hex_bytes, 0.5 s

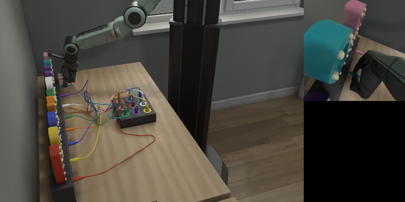R -465 794 1393, -15 91 -37, -19 34 92, 0, tips 19 42 128, 25 67 131, 8 54 76, -14 52 67. Base. Camera 840, 0 53 85, 100 1 0

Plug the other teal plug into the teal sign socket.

8597E2805800800800FFF800800800800800800800800800800800800800800800
